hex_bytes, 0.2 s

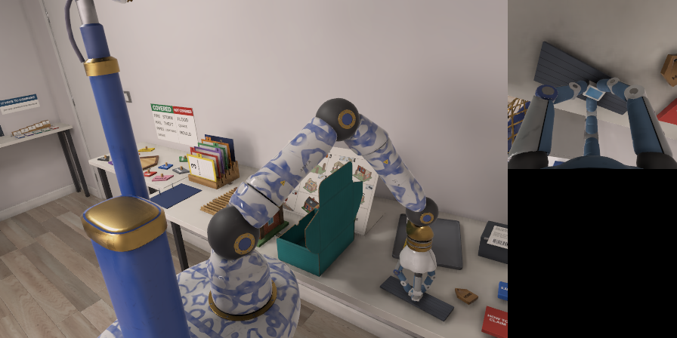R 368 721 761, 0 100 -1, 66 0 -75, 19, tips 0 -17 145, 16 7 145, -17 8 145. Base. Camera 1548, -4 38 92, 99 10 0

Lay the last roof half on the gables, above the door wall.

801802739800800800F7B8007F28097FE80B80C800800800800800800
